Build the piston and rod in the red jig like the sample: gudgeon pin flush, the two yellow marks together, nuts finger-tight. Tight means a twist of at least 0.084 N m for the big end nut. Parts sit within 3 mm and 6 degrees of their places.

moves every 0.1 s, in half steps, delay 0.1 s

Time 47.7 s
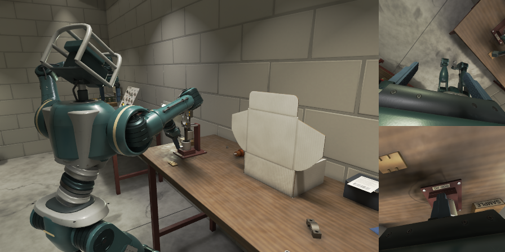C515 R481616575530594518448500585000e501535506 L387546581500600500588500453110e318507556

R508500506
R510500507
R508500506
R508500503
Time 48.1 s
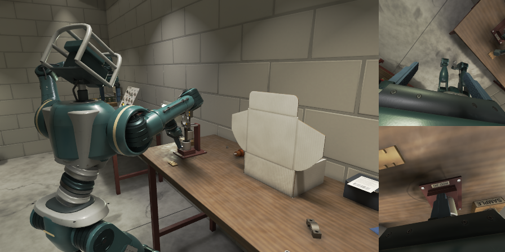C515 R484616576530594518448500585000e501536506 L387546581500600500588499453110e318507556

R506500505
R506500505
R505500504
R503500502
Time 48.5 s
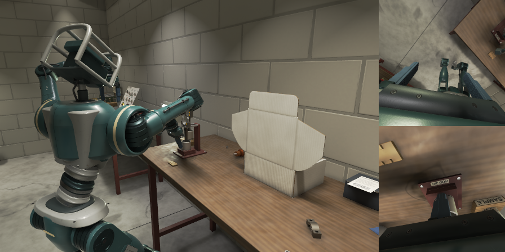C515 R485616577530594518448500585000e501536506 L387546581500600500588499453110e318507556

R503500502
hold
hold
R500500500
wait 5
R482490487502502501540
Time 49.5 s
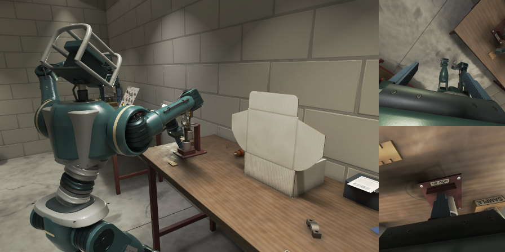C515 R485616577530594518448500585000e501537506 L387546581500600500588499453110e318507556

R463478469502506501540
R462464440505522506540
R472454416509540511540
R492450395514560515540
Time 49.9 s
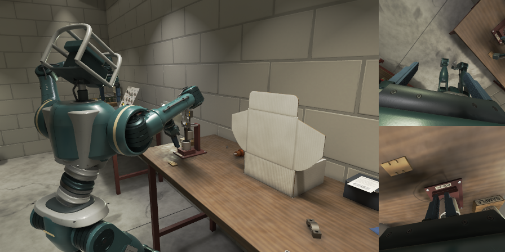C515 R479611570529594518455497589018e502532503 L387546581500600500588499453110e318507556

R509452385516574519540
R521456382516576519540e554470398
R531462382514574518540e549478387
R538468382513570517540
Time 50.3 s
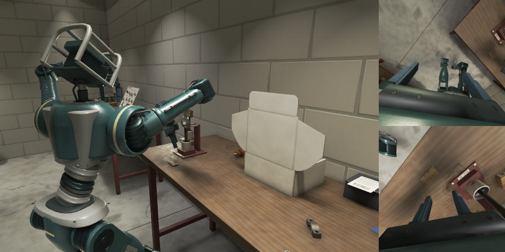C515 R480601546526595516504482598054e513524484 L387546581500600500588499453110e318507556

R545472382511568515500
R550474386509564514500
R556476385509564514500
R560482386508562513500
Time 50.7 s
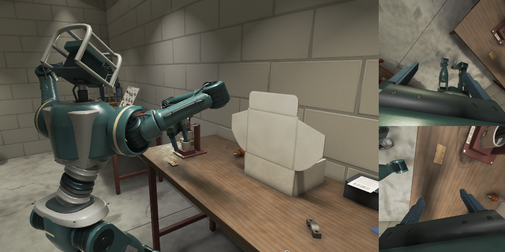C515 R490594521522597514553476582090e523527455 L387546581500600500588499453110e318507556

R562484387506558512500
R563488392505556511500
R566490395505556511500
R570492395505556511500
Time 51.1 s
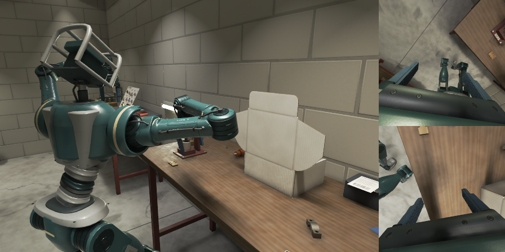C515 R503590497518598512585478549094e523547422 L387546581500600500588499453110e318507556

R573496395505556511500e438602411
R576500395503556510500e432568419
R578502396503556510500e431530425
R584504398503558510500e434502430
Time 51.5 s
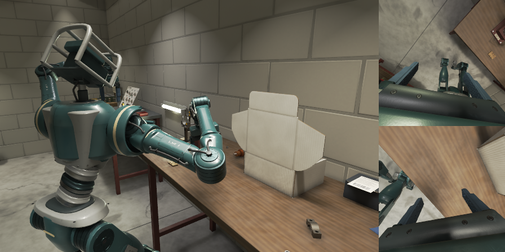C515 R519589474514598510598485509094e510569402 L387546581500600500588499453110e318507556

R585506399501558508500e443480442
R586508402501558508500e449462448
R586510404501558508500e461446462
R591514405500560507500e473438473
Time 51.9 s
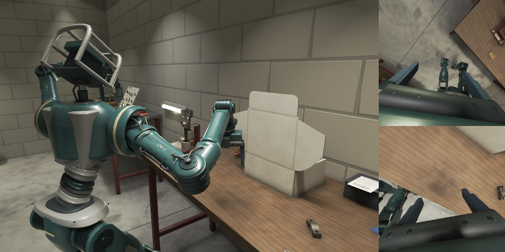C515 R536591453510599508594493466094e497567388 L387546581500600500588499453110e318507556

R593518409501562506500e488450486
R594522410501564506500e506474502
R595526413501566506500e521492515
R598530418500570507500e537492527
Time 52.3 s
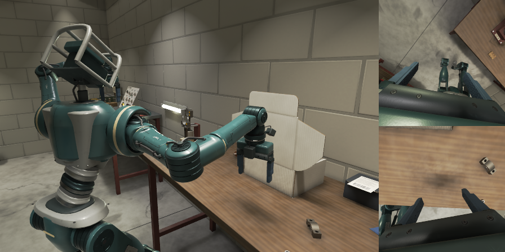C515 R556594433507600505569499427094e494557385 L387546581500600500588499453110e318507556

R598536423498574506500e548490537
R595544430496574505500e553496546
R592548438496572505500e563496560
R580552454496560505500e561498569
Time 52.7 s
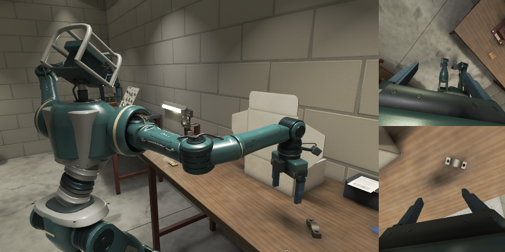C515 R577602416503600503521502402094e504556393 L387546581500600500588499453110e318507556

R569556469496548502500
R554556477496534502500
R529550487497518500500
R512540494
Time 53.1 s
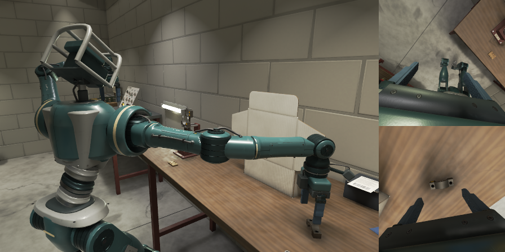C515 R591614409499600501485501401094e517556409 L387546581500600500588499453110e318507556

R504522495
hold
R502500501
hold
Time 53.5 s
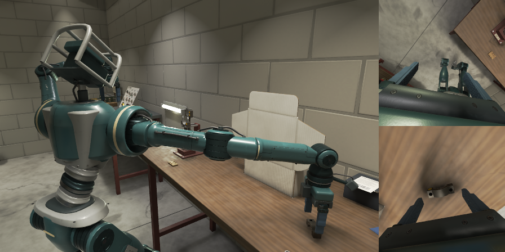C515 R593619408499600501482500402094e519556412 L387546581500600500588499453110e318507556

hold
R504520501498500499500
R508538499
R507538500
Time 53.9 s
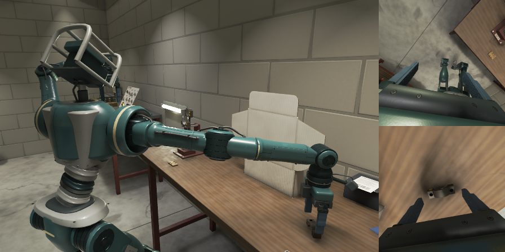C515 R593621408500600500482500402094e519556413 L387546581500600500588499453110e318507556

R504528501500498497500
R501516498
R500504497500500500500
R500500500
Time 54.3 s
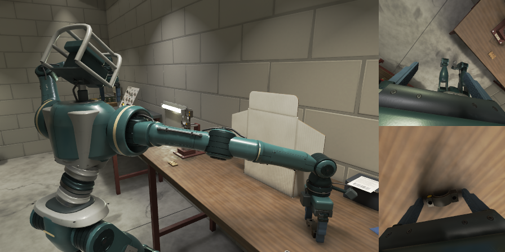C515 R594628408501600500483500401094e521557416 L387546581500600500588499453110e318507556

R502500501500500500462
R500500500
hold
hold
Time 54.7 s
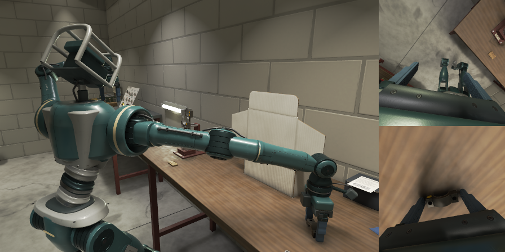C515 R594628408500600500483500401082e521558417 L387546581500600500588500453110e318507556

hold
hold
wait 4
R499502502
hold
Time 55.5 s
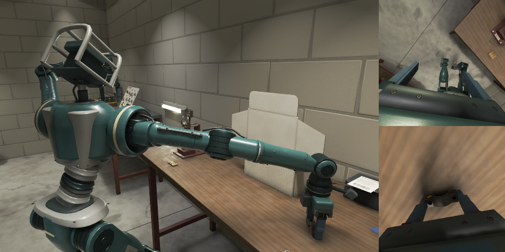C515 R594628408501600500483500402069e521558416 L387546581500600500588500453110e318507556

hold
hold
R502488501
R502472501
R498466499
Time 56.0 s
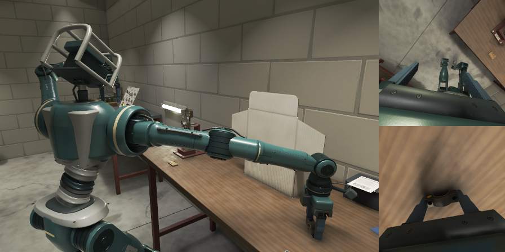C515 R594627409501600500483500402069e521557416 L387546581500600500588500453110e318507556

R498470499
R500484500
hold
hold
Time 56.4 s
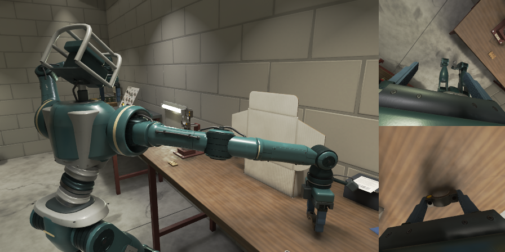C515 R594621409501600500483500402069e520556414 L387546581500600500588500453110e318507556

R500496500 L500496500
R500486500e500488503 L500488500e500486500
R500474500e500474503 L500476500e499472502
R500462500e502462501 L500464500e499462502
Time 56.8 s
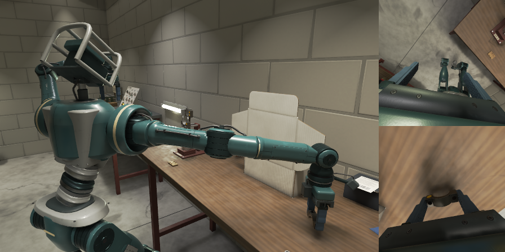C515 R594619408500600500483500402069e520555414 L387544581500600500588500453110e318506556

R500452500e500458500 L500454500e500458500
R500446500e500456497 L500446500e501454498
R499450502e498456499 L498450499e501456498
R499456502e500456500 L500456500e500458500
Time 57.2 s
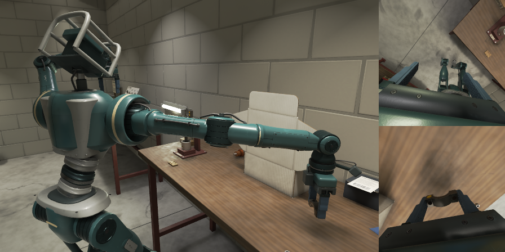C515 R595608409501600500483500402069e520546414 L387533581500600500588499453110e319496556

R498460499e500458500 L500460500e500458500
R500458500e500458500 L500458500e500458500
R500456500e500458500 L500458500e500458500
R498460499e502460501 L499462502e500460500
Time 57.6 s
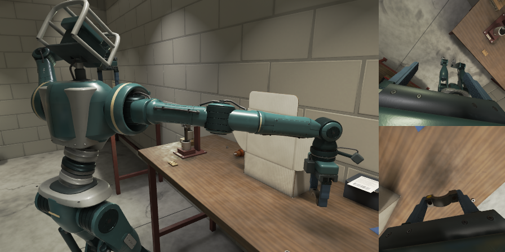C515 R594599409500600500483500402069e520537414 L387524581500600500588500453110e319487556

R500462500e502460501 L499462502e500460500
R500458500e502460501 L500458500e500458500
R500458500e500458500 L500458500e500458500
R500462500e502458501 L500464500e500460500
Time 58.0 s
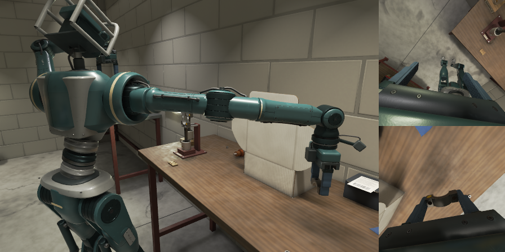C515 R594590409500600500483500402069e520528414 L387515581500600500588500453110e319478556

R500470500e502460504 L500472500e497462500
R500482500e502474504 L500484500e497476500
hold
hold
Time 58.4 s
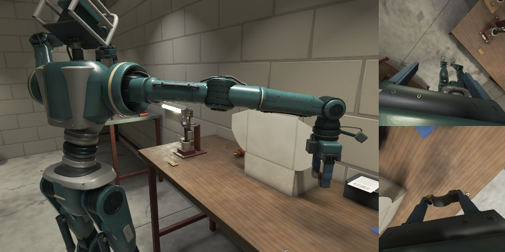C515 R594584408500600500483500402069e520520414 L387510581500600500588500453110e318470556

L500498500
hold
hold
R476496512502484501500
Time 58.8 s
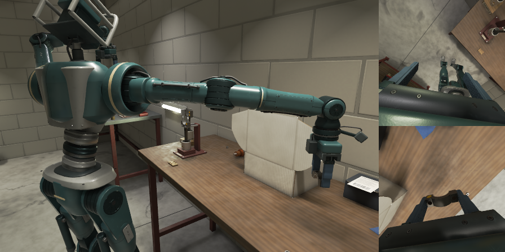C515 R594584409501600500483500402069e520520414 L387510581500600500588499453110e318470556

R453492528500466503500
R437484543500446500500e448500425
R428480562502432501500e450504437
R421478579502424501500e456506448
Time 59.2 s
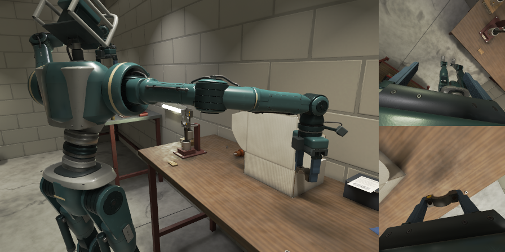C515 R584582416501600499514499401069e512519402 L387510581500600500588500453110e318470556

R419480585500422503500
R420478590500426503500
R421478596502430504500
R423478597502434504500
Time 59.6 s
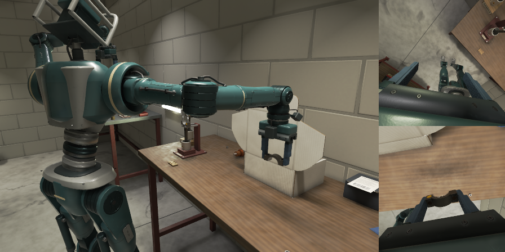C515 R567577435501600499565499424069e504519393 L387510581500600500588500453110e318470556

R425478597500438503500e507504510
R428478601500440503500e519506518
R429480602500442503500e527502527
R430480600500444503500
